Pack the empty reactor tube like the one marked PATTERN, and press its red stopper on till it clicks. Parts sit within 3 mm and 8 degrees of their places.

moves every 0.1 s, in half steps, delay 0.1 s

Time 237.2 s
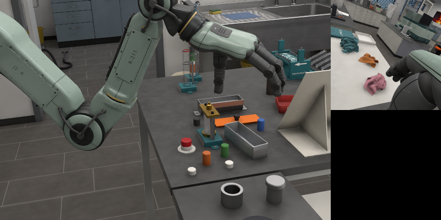C524 R540574446530595511586478454115t519487648i527625649m505626650r484626645e448599458

hold
Rm500498500
Ri497500500m500477498r500488501
Ri495500500m501448482r500451492
Ri493500499m502435455r502429465
Rm502452449r503438437
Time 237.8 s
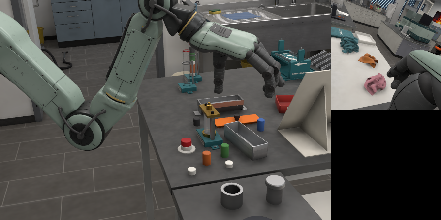C524 R540574446530595511586478454100t519487648i524625649m506587641r483594644e448599458

Rm502478463r503470443
hold
Rm501498492r500500491
Ri499500500m500500494r500500498
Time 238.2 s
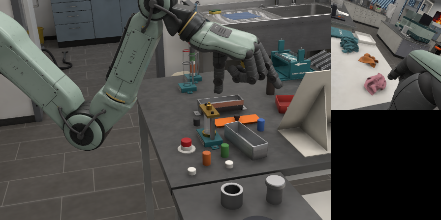C524 R540574446530595511586478454080t520487647i520621650m508553595r486548581e448599458

R493508508t500503501i500497500
R483522520501504498500t500507501i500494500
R472538535505512499500t500510501i500491500
R462550547509520496500t500511501i500490500
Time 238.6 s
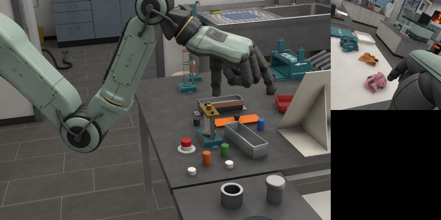C524 R537578448531594512585478451073t520492649i520615650m508553590r486548580e445602459

R458556552512526496500t500511500i500490500
R456556551513528494500t500511500i500489500
R459554550513530494500t500510500i500489500
R459554550515530495500t500510500i500496500
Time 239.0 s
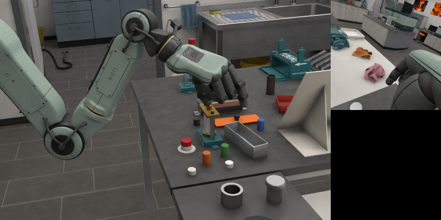C524 R528590460538592513572480433053t520506649i520602650m508553590r486548580e431612468

R459554550515530495500t500510500i500496500
R461556549515530495500t500505500i500493500m500500499r500500499
R461556549515530495500t501522497i502473496m500500497r500500497
R459556550515530495500t500499500i500499500m500499500r501500500
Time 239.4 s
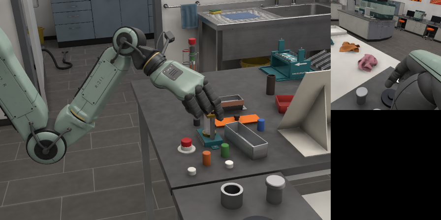C524 R519602471546588513553485416039t520515649i520594650m508553589r486548580e415618475

R460556548515530495500t500501500i500504500m500500501r500500501
R462558547514530497500t499491501i498514502m500500502
R464562544514530497500i499505500
R465570540515530495500
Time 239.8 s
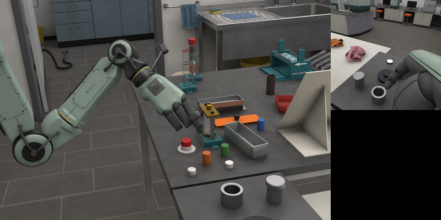C524 R511615482553584511531493405036t519518649i519594650m508553590r486548580e404621477

R468580530512524496500
R473586521508514498500
R480580514504506500500
R487564506502502501500
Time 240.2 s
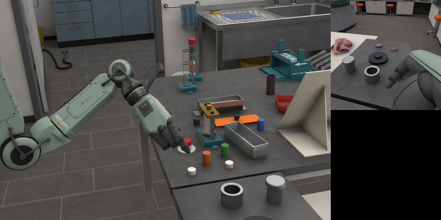C524 R504633488557582508515499401038t519517649i519595650m508553590r486548580e395622475

R493540500
R497516501
R500502500
hold
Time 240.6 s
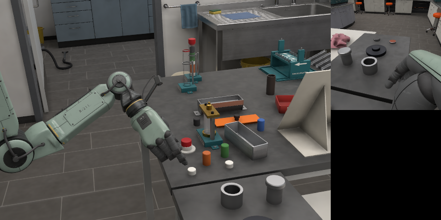C524 R503640488557582508515500401038t519517649i519595650m508553590r486548580e391623473

hold
hold
R514520508t500504500i500498500
R525542517t500507500i500495500
R528554519
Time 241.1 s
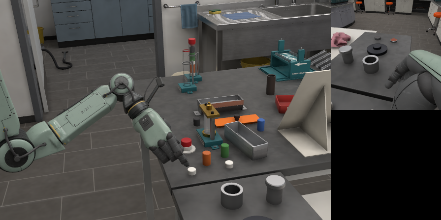C524 R505643489557582508515500401036t519518649i519594650m508553590r486548580e392622474

R525558517t500505500i500495500
R516550512t500504500i500495500
R507536504t500504500i500495500
R502518501t500504500i500495500
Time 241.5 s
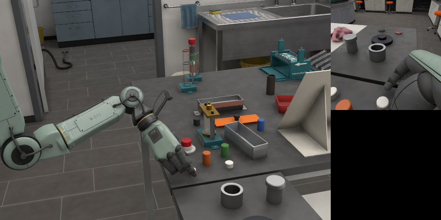C524 R510655493557582508515500401026t519525649i519588650m508553590r486548580e395622476

Rt500505500i500495500
Rt500505500i500495500
Rt500505500i500495500
Rt500505500i500495500
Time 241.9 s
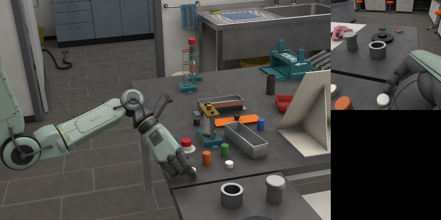C524 R510656493557582508515500401017t519531649i520582650m508553590r486548580e395622476

Rt500505500i500495500
Rt500505500i501495500
Rt500505500i501495500
Rt500505500i501494500
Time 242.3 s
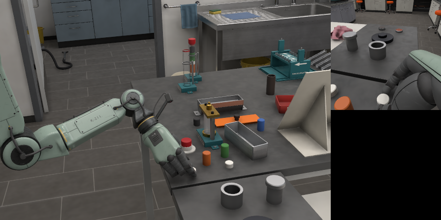C524 R510656493557582508515500401010t519536649i521578650m508553590r486548580e395622476

Rt500504499i500496499
Rt501511497i501490497m500500497r500500497
R500496500t502517494i503484494m500499496r500500496
R500476500t502518494i503483494
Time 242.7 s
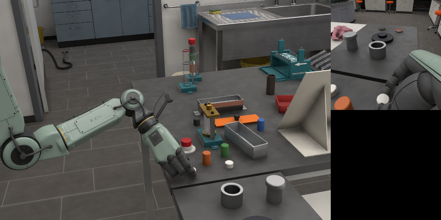C524 R510656493557582508515500401008t519537649i521576650m508553588r486548578e395622476

R500452500t502519494i503482494m500500496r500500496
R503426499m500500496
R509406501m500500496r500500497
R517398503m500500496r500501497
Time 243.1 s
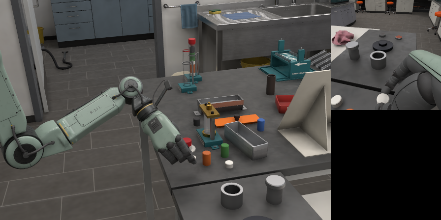C524 R510643493557582509515500401007t520538649i521575650m508552583r486548574e396622476

R523398504
R532400505m500500496r500501497
R538404506
R544406508m500501497r500501497
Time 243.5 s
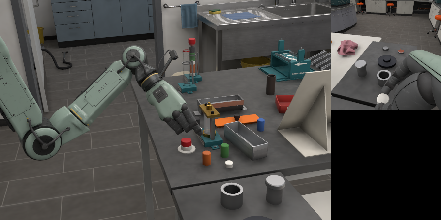C524 R516620494556582509515500401007t520538649i521575650m508552579r486550571e408619482

R548408510
R549410508
R547414507501500498500m500501499r500502499
R535430507
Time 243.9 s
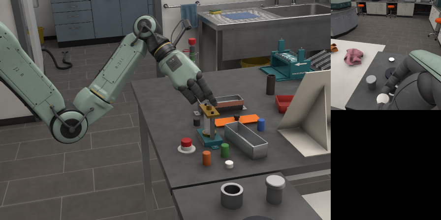C524 R526600495557582509515500401007t520538649i521575650m508553577r486550568e425612490

R525450505
R512474503
hold
hold
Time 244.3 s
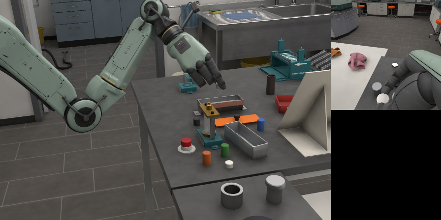C524 R531591496557582509515500401008t520538649i521575650m508554576r486552567e435606494

hold
B500500501
B500500505
B500500511
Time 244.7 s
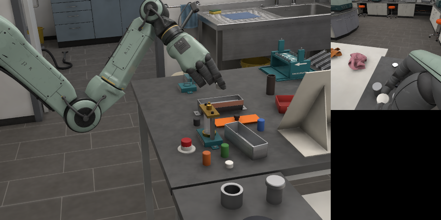C524 R531591497557582509515500401008t520538649i521575650m508554576r486552568e435606494

R500500500 B500500518
B500500524
R499500502 B500500529
B500500533
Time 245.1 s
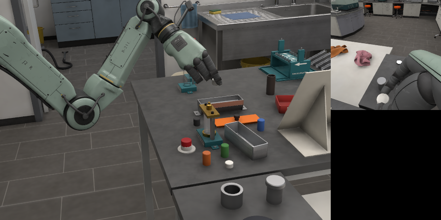C524 R529591507556582513521500402008t520538649i521575650m508554576r486552568e433606498

B500500538
B500500543
R500500503 B500500548
B500500552
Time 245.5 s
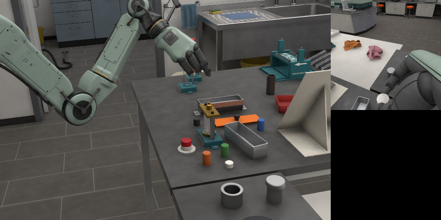C524 R522591527554582519533500406008t520538649i521575650m508554576r486552568e429606506

B500500555
B500500558
B500500561
B500500564
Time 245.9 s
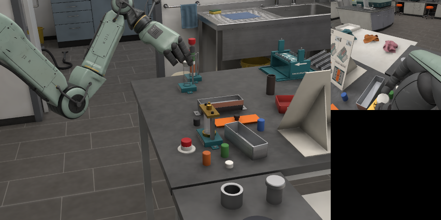C524 R509591554550582529549500413008t520538649i521575650m508554576r486552568e421606516

B500500565
B500500566
B500500568
B500500568
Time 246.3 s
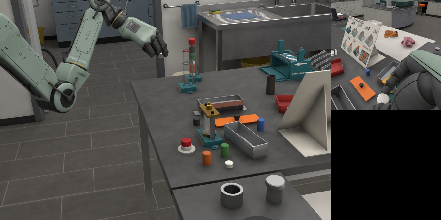C524 R488591582543582538566500425008t520538649i521575650m508554576r486552568e410606527

B500500568
B500500567
B500500566
B500500563
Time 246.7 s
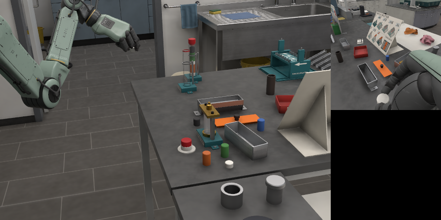C524 R461591605534582546581500441008t520538649i521575650m508554576r486552568e396606535

Rt503519495 B500500562
B500500559
B500500556
B500500553
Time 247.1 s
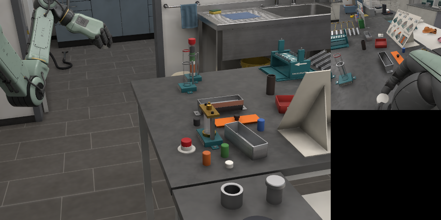C524 R432591621525582552590500457008t520538649i521575650m508554576r486552568e382606540

B500500549
B500500544
B500500540
B500500535
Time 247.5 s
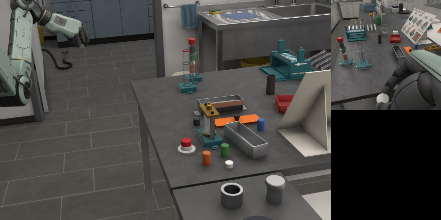C524 R409591629517582555596500471008t520538649i521575650m508554576r486552568e370606541

B500500530
R502500498 B500500525
B500500519
B500500513
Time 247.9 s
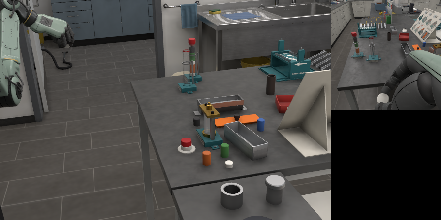C524 R394591633512582556598500479008t520538649i521575650m508554576r486552568e363606541

R502498500 B500500507
B502500502
R502500500 B509500500
B520500499
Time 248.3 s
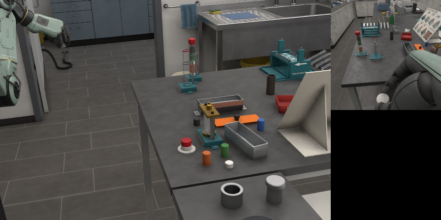C524 R391590634511582557598500481008t520538649i521575650m508554576r486552568e361606542

B531500499
B540500499
B548500499
B553500498
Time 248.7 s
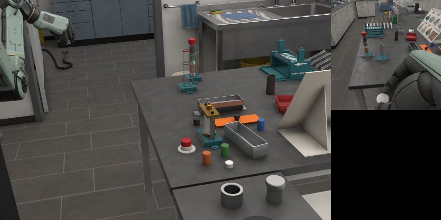C524 R394591649511582557598500481008t520538649i521575650m508554576r486552568e363606554

R500500500 B555500498
B554500499
B552500499
B547500499
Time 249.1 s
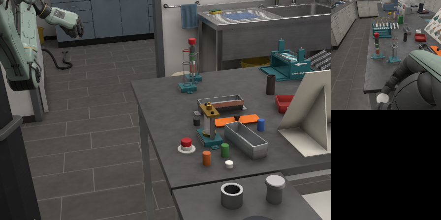C524 R399591673511582557598500481008t520538649i521575650m508554576r486552568e367606578

B539500499
B529500499
B518500499
hold
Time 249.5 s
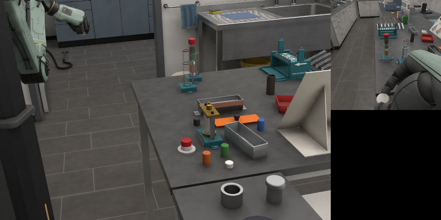C524 R402591689511582556598500480008t520538649i521575650m508554576r486552568e370606596

B501500496
B500500488
B500500479
R504502503 B500500471
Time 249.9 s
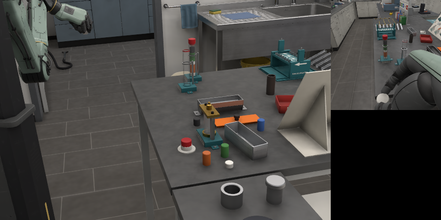C524 R406590688513582556598500478008t520538649i521575650m508554576r486552568e372606598

B500500464
R502500498 B500500456
B500500450
R502500498 B500500446
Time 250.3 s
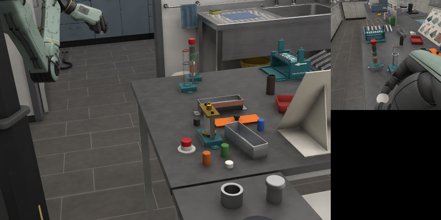C524 R426591683519582554594500466008t520538649i521575650m508554576r486552568e380606597

B500500442
B500500438
B500500436
B500500436
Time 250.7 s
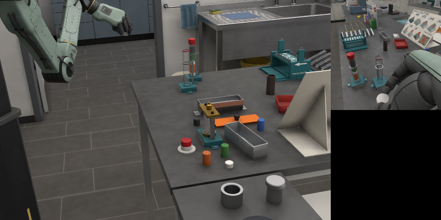C524 R455591670529582550586500449008t520538649i521575650m508554576r486552568e394606595

B500500437
R500498500 B500500438
R500500500500502500500 B500500440
R500500500 B500500444
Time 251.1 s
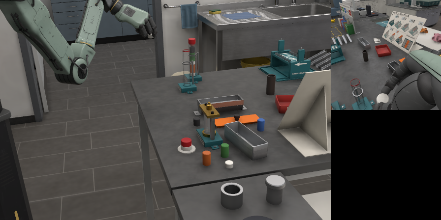C524 R483591651538582543575500433008t520538649i521575650m508554576r486552568e408606589

B500500450
B500500456
B500500462
R498500501 B500500469
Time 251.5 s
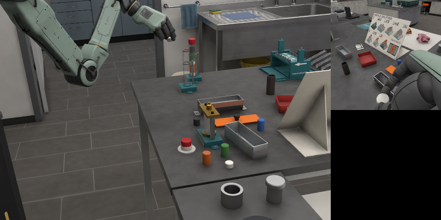C524 R501591633544582537563500423008t520538649i521575650m508554576r486552568e418606583

B500500477
R498500501 B500500486
R498498504 B500500494
hold
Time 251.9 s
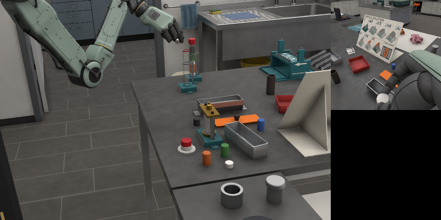C524 R508591625547582534558500419008t520538649i521575650m508554576r486552568e423606579

R498500501
hold
hold
R502500499500498500500
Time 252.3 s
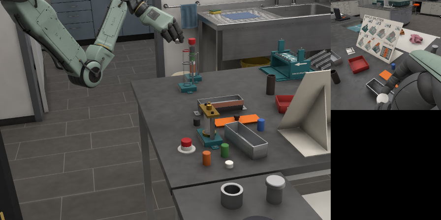C524 R507591626547582534558500419008t520538649i521575650m508554576r486552568e423606579

hold
hold
R499508517
R501518535500498500500
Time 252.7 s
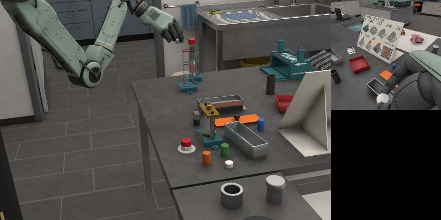C524 R507591626546582534559500419008t520538649i521575650m508554576r486552567e423606579

R503522543500486500500
R504522545500474500500
R505520542500470500500
R506518541500468500500
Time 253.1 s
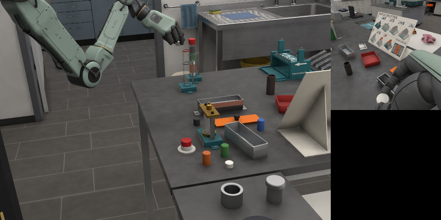C524 R508596636541582539569500428008t520538649i521575650m508554576r486552568e422606580

R509518541502466499500
R510516543502466499500
R512514542500468500500
R515512543500470500500
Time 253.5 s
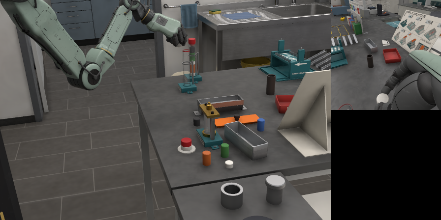C524 R510600646530582548585500447008t520538649i521575650m508554576r486552568e422607577

R516510542502478499500
R517508539502488499500
R510502524
hold
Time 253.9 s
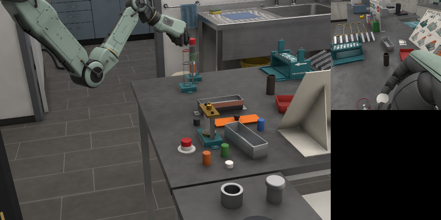C524 R513602655523582552591500459008t520538649i521575650m508554576r486552568e425606579

hold
hold
hold
hold
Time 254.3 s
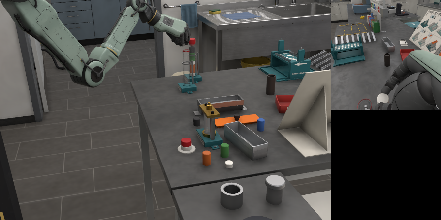C524 R513602655524582552591500459008t520538649i521575650m508554576r486552568e425605579

R510510524
R520520544
R521524546498500501500
R516526537
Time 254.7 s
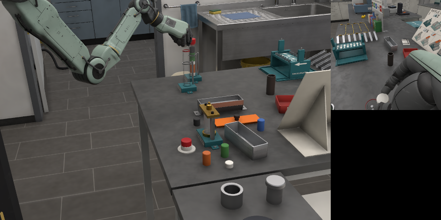C524 R516605661524582552591500459008t520538649i521575650m508554576r486552568e426603581

R509522523
R504516510
R499512503
R498510501
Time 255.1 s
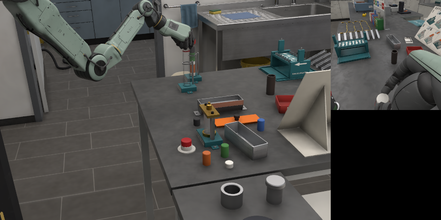C524 R518609666523582552591500459008t520538649i521575650m508554576r486552568e427601584

R500510500
R500510500499500503500
R500510500
hold
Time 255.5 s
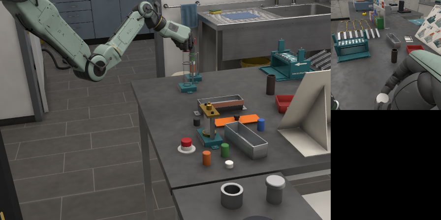C524 R517611666523582552591501459008t521538649i521575650m508554576r486552568e427602583

R500508500500500500500
Rt501520493i502483495
Rt501515496i502487497
R501504502t500505499i500496499
